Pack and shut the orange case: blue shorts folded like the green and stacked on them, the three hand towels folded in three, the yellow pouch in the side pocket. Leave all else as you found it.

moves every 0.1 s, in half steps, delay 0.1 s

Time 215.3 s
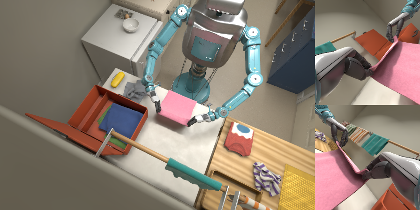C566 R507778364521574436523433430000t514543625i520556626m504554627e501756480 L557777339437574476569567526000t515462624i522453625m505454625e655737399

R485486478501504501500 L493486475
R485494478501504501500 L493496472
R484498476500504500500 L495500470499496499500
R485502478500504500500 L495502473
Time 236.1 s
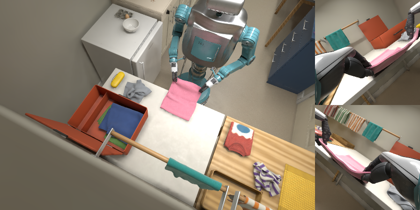C566 R542799440514584448481450415000t516538625i521551626m503550625e547787554 L591799416451584478554550568000t515463626i522448626m506450625e687786480

R488476478521500489500e453520439 L491476478521500489500
R488476478521500492500e460518432 L489474476520500491500
R488476478521500492500 L489476476520500491500
R489478473521500489500 L489478473521500489500
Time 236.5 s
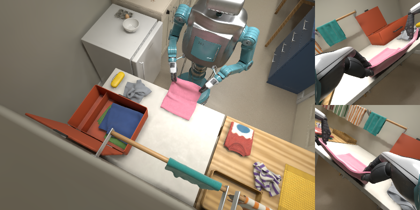C566 R540794436520590460478465409000t516538625i521551626m503550625e539790540 L589794412456589490557536574000t515463626i522448626m506450625e680789468

R485484467521500489500 L485484467521500489500
R480488460520500491500 L482490461521500489500
R479490458520500491500e448490418 L480492457521500489500
R479492458521500489500e439482424 L480490457520500491500
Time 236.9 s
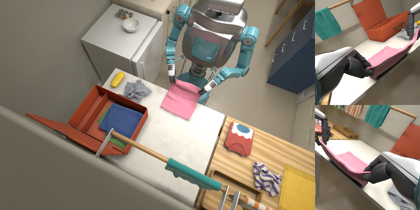C566 R537791429527593473476480405000t516538625i521551626m503549625e531791523 L586791405463593504559520578000t515463626i522448626m506450625e670789453

R477492457521500489500 L480490457520500491500
R480492462518500492500 L483492462518500492500
L491496478
R497498494 L498498493
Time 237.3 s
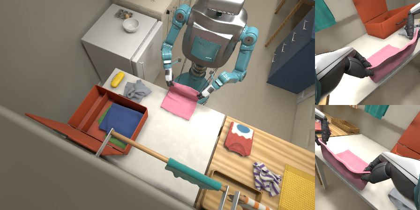C566 R533790421533593486475495403000t516538625i521551626m503549625e524788511 L582790398469593517560506580000t515463626i522448626m506450625e662786443

hold
hold
hold
hold
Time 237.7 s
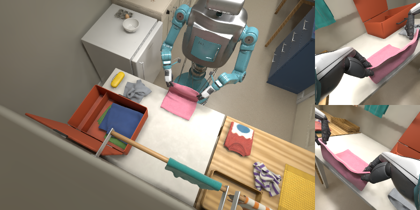C566 R533790421533594487475495403000t516538625i521551626m503549624e524788511 L582790397469593517560506580000t515463626i522448626m506450625e662786443

hold
hold
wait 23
R493504488507500496500 L494504486507500496500
R486508474514500494500 L488508472514500494500
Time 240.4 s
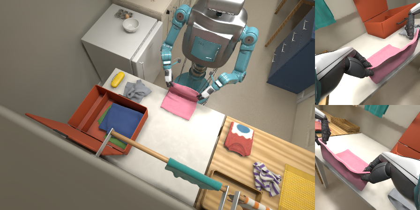C566 R533790421533594487475495403000t516538625i521551626m503549624e524787509 L582790397469594517560506580000t515463626i522448626m506450625e661786442

R482508464515500492500 L483510462515500492500
R483508462515500492500 L485508464515500492500
R485508467515500492500e476476456 L485508467515500492500
R483512465517500494500e466470460 L483510465517500494500
